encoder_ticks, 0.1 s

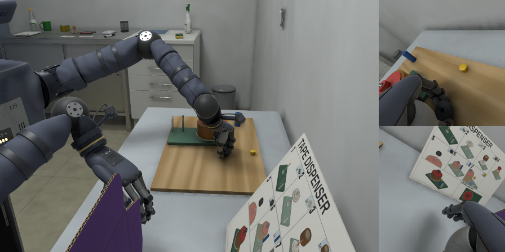R joints 78 27 -65 110 -131 102 -110, 539 -61 118, 0 0 -100, 100 0 0, 96, tips 15 -12 123, 21 106 124, 4 106 125, -13 107 122, -28 104 102. L joints -62 141 37 83 84 -78 124, 593 415 27, 0 0 -100, -10 -99 0, 30, tips 15 -24 124, 24 -69 125, 6 -70 125, -10 -40 66, -22 -39 59. Torso joints 555. Base. Camera 918 -534 556, -40 83 -40, 90 43 -1
2936,2353,1304,3305,558,3205,792,96,15,-12,123,21,106,124,4,106,125,-13,107,122,-28,104,102,1338,3656,2472,2996,3000,1156,3456,30,15,-24,124,24,-69,125,6,-70,125,-10,-40,66,-22,-39,59,555,0,0,2048

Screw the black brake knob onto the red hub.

2936,2353,1304,3305,558,3205,792,96,15,-12,123,21,106,124,4,106,125,-13,107,122,-28,104,102,1341,3656,2472,2997,3001,1154,3454,14,16,-42,120,23,-61,124,6,-62,123,-10,-40,63,-21,-39,56,555,0,0,2048
